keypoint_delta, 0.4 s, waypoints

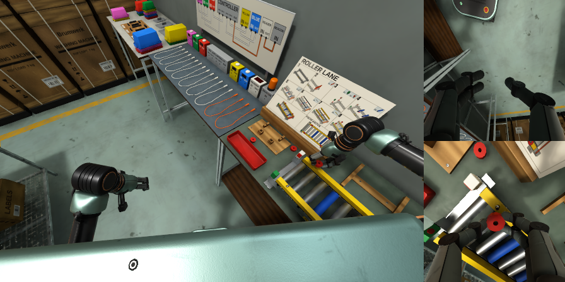R 458 606 291, 0 100 0, 99 0 -11, 20, tips 0 -19 144, 12 20 146, -12 17 146. L -292 601 186, -2 98 21, -97 3 -23, 36, tips 0 27 145, 12 -26 146, -12 -26 147. Base. Camera 731, 0 83 56, 100 0 0

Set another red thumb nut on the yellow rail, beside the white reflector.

R505506497515500499485501502t500531483i500473488m500474488 L500500500495500499504500501t500500500i500499500m500500500 B500500500
